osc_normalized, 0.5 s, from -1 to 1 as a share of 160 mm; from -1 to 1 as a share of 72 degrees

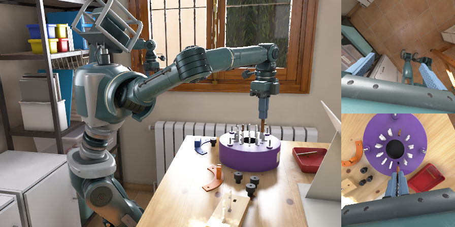R 425 -475 179, -1 -1 -100, 96 30 -1, 4. L 384 325 186, 0 0 -100, 0 -100 0, 110. Base. Camera -310 -1176 465, 46 85 -27, 88 -48 -3

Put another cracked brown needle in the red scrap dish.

[0.259, -0.155, 0.055, -0.035, -0.088, -0.527, 1.00, 0.000, 0.000, 0.000, 0.000, 0.000, 0.000, -1.00, 0.000, 0.000, 0.000]
